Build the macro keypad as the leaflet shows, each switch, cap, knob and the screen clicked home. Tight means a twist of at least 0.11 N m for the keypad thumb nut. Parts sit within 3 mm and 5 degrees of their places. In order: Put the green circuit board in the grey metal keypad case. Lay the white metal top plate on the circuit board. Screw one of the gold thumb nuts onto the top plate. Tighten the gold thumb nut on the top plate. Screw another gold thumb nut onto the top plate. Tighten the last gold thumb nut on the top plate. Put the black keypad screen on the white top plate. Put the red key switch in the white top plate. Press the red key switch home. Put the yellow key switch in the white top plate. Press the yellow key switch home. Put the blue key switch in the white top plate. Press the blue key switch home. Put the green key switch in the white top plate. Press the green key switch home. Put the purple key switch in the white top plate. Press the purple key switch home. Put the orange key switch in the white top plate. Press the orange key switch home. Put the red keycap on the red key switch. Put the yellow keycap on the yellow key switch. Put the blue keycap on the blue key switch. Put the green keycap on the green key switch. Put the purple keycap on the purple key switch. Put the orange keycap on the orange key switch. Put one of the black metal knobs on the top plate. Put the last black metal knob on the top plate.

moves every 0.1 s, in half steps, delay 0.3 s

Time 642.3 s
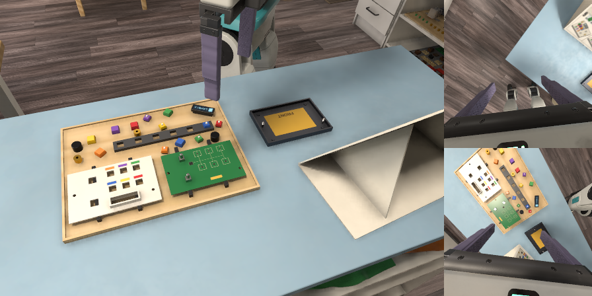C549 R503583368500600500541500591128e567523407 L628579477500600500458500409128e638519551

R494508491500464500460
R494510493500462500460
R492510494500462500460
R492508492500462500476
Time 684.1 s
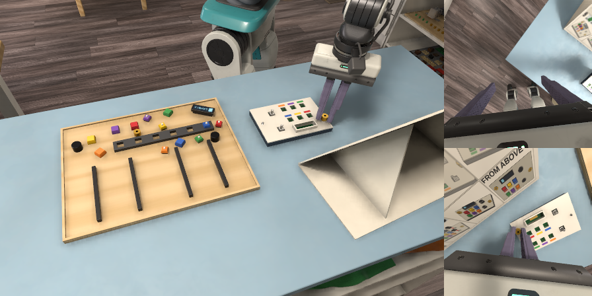C549 R563629389501600500410500543015e586512441 L628579477500600500458500409128e638519551

R498498498500606500500
R498498498500606502500
R496498501500608502500e500502500
R496498501500608500500
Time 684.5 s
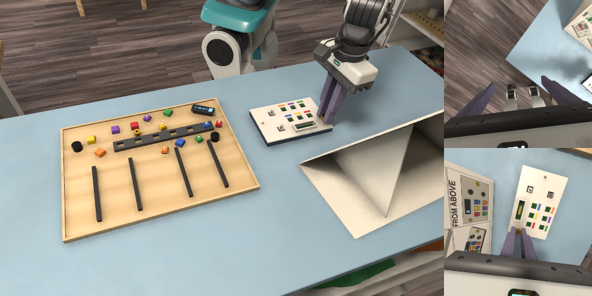C549 R563629389501600500470500595015e586513442 L628579477500600500458500409128e638519551

R496498501500608500500
R496498501500608502500
R498498500500608502500
R498498500500606500500e500500500
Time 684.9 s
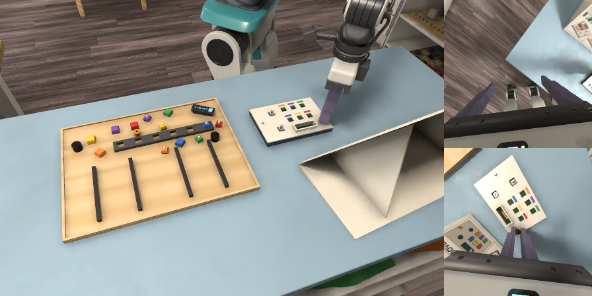C549 R563629389501600500548500587015e587513442 L628579477500600500458500409128e638519551

R498498502500606500500
R498498502500602500500
R498498502500568500500
R498498502500530500500
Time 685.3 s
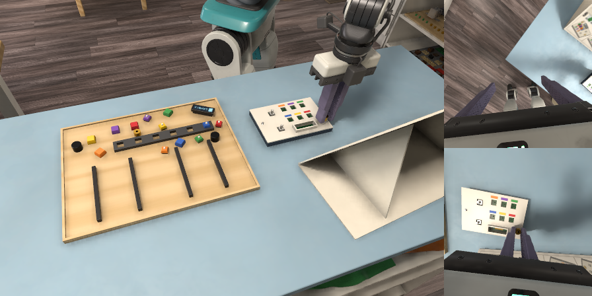C549 R563629389500600500597500525015e587514443 L628579477500600500458500409128e638519551

R498498502502510500500
hold
hold
R498498502500500500510
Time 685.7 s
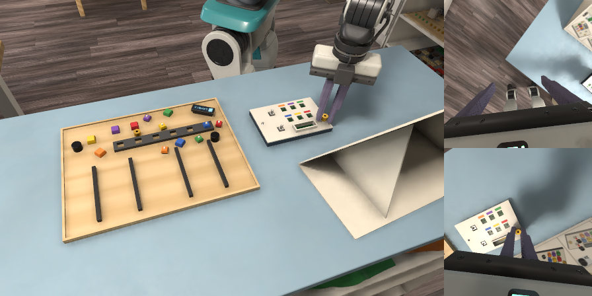C549 R563629389500600499596500473015e588515444 L628580477500600500458500409128e638519551

R498498502500500500506
hold
hold
hold
R502500500
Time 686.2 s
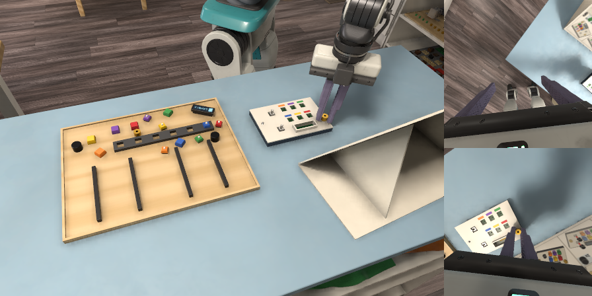C549 R563629389500600500596500472016e587515443 L628580477500600500458500409128e638519551

R502500500500492500500
R502500500500454500500
R500500500500414500500e497494495
R500500500500396500500
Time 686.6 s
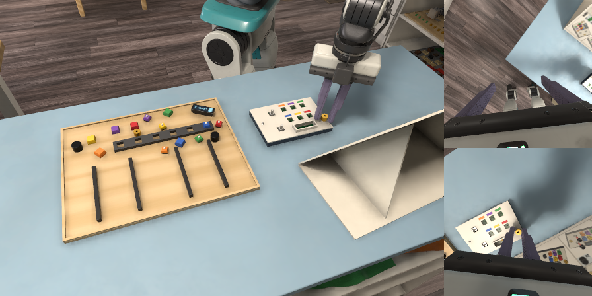C549 R563628389500600500596500472021e587515443 L628579477500600500458500409128e638519551

R500500500500392500500
R500500498500390500500
R500500498500392500500e500496498
R500500500500392500500
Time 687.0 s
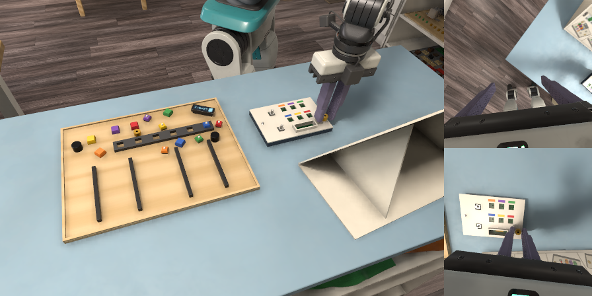C549 R563628389500600500594500535021e587514443 L628579477500600500458500409128e638519551

R500500500500392500500
R500500500500392500500e497494497
R500500500500392500500
R500500500500392500500
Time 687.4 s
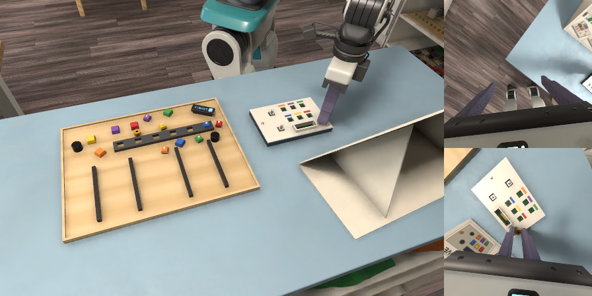C549 R563628389500600500537500593021e587514442 L628579477500600500458500409128e638519551

R500500500500392500500
R500500500500392500500e497492497
R500500500500392500500
R500500500500392500500
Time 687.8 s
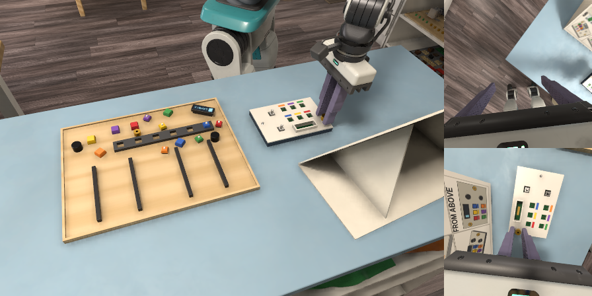C549 R563628389500600500458500591021e587513442 L628579477500600500458500409128e638519551

R500500500500392498500
R500500500500392498500e494488491
R500500500500392500500
R500500500500392500500
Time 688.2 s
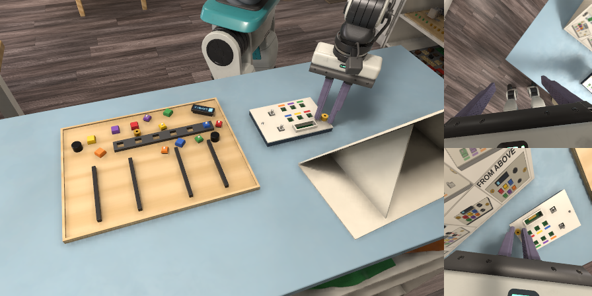C549 R563628389500600500405500531021e586512441 L628579477500600500458500409128e638519551

R500500500500392500500
R498500500500392500500
R500500500500390500500
R500500500500392500500e494488491
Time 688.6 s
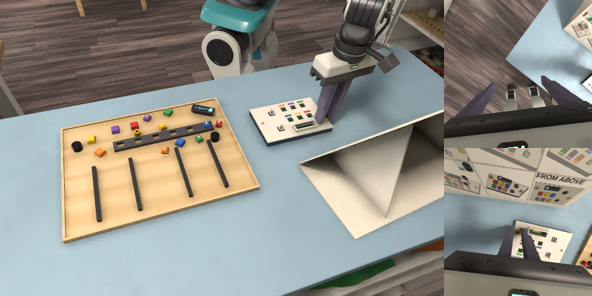C549 R563628389500600500413500451021e585510440 L628579477500600500458500409128e638519551

R502500500500392500500
R500500500500392500500
R500500500500392500500
R500500500502392500500e492486490
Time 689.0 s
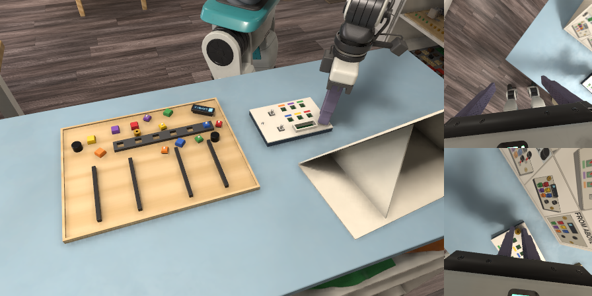C549 R563628389500600500477500403021e584509439 L628579477500600500458500409128e638519551

R500500500502400500500
R500500500500438500500
R498500500500478500500
R500500502500496500500
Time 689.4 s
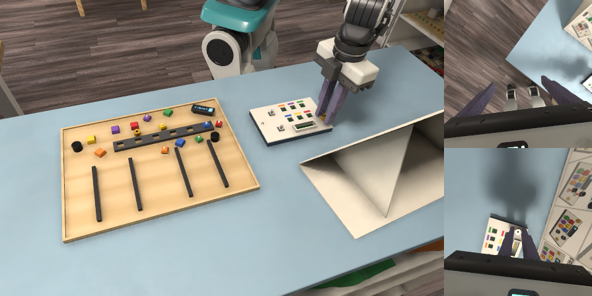C549 R563629389500600500555500416021e583506437 L628580477500600500458500409128e638519551

R500500500500500500479
hold
hold
hold
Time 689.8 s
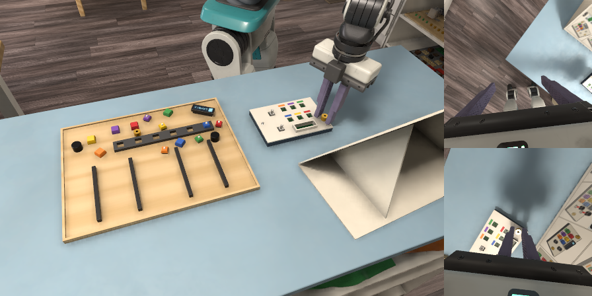C549 R563629389500600500570500428021e582505436 L628579477500600500458500409128e638519551

R500500500500508500500
R500500500500546500500
R500500500500586500500
R500500500500604500500
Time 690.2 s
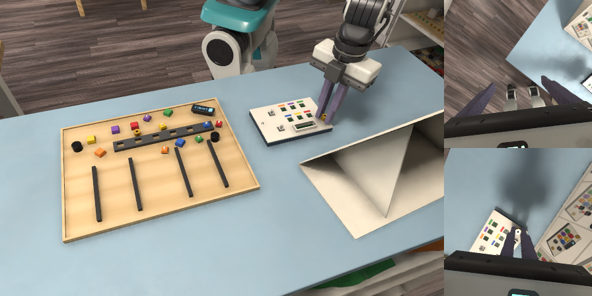C549 R563629389500600500569500428015e582505436 L628579477500600500458500409128e638519551

R500500500500606500500
R500500500500606500500
R500500500500608500500
R500500500500608500500e503504503
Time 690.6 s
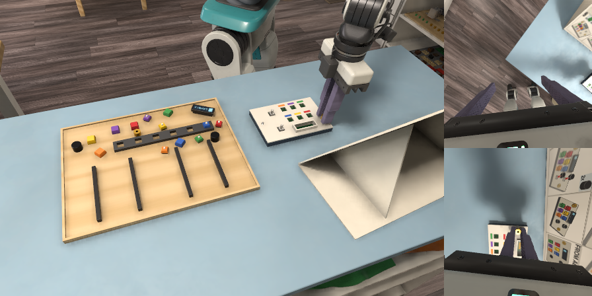C549 R563629389500600500512500401015e583507438 L628579477500600500458500409128e638519551

R500500498500608500500
R500500498500608500500
R500500498500606500500
R500500498500606500500
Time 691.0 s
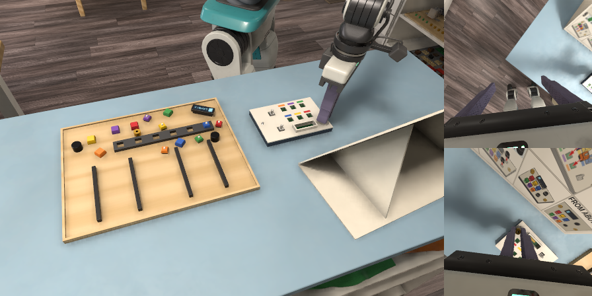C549 R563629389500600500436500423015e585509439 L628579477500600500458500409128e638519551

R500498498500608500500
R500498498500608502500
R500498498500608502500e500500502
R498498498498608500500
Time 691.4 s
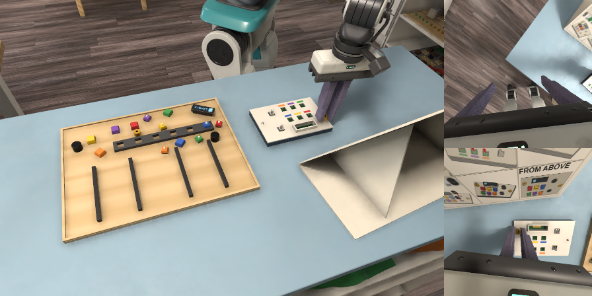C549 R563629389500600500400500493015e586511441 L628579477500600500458500409128e638519551

R498498498498608500500
R498498498500606502500
R498498498500606502500
R498498498500608502500
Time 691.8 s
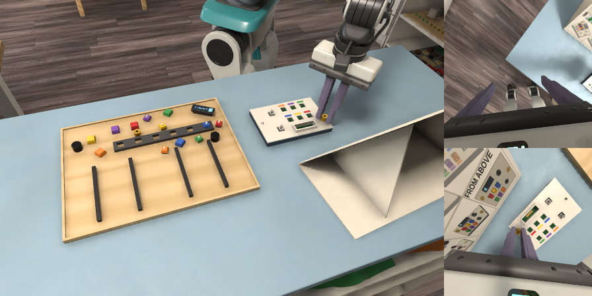C549 R563629389501600500427500568015e586512441 L628579477500600500458500409128e638519551

R498498500500608502500e500500502
R498498500500608502500
R496498501500608500500
R496498501500606500500
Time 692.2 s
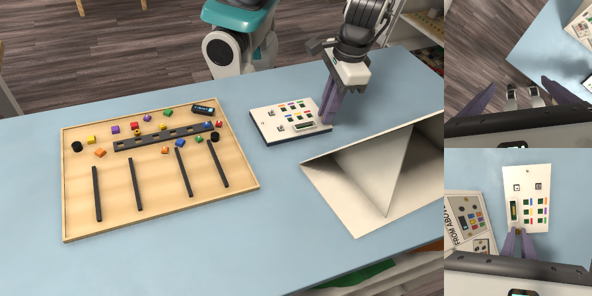C549 R563629389500600500500500600015e587514442 L628579477500600500458500409128e638519551

R497498503500606502500
R498498502500608502500e500500502
R498498502500608502500
R498498502500608500500
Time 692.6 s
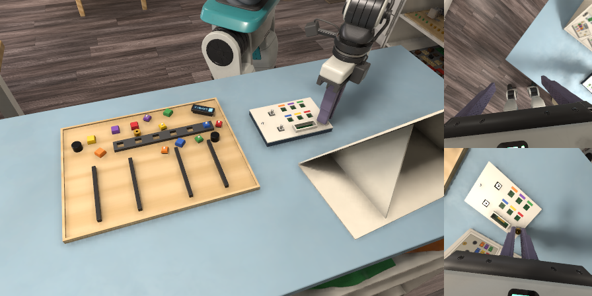C549 R563629389501600500572500569015e587514443 L628579477500600500458500409128e638519551

R498498502500600500500
R498498502500568500500
R498498502500532500500
hold
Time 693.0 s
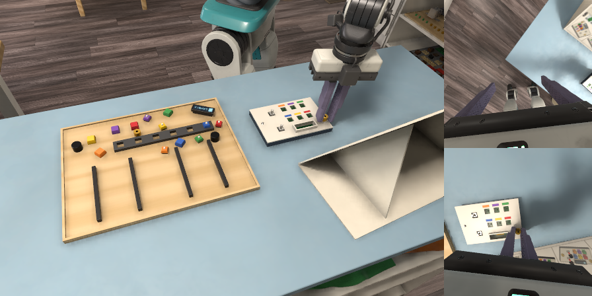C549 R563629389500600499600500495015e587515443 L628579477500600500458500409128e638519551

hold
R500498502502500500510
R500498502502500500506
hold
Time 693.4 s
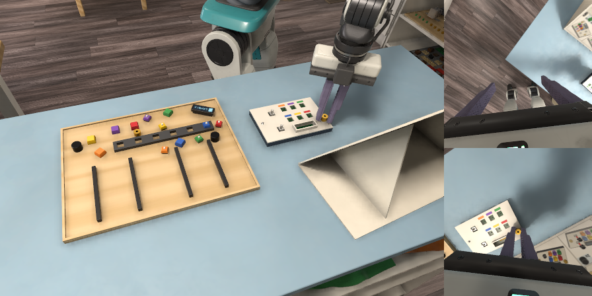C549 R563629389500600499596500472015e588515444 L628579477500600500458500409128e638519551

hold
hold
hold
R500500500500492500500
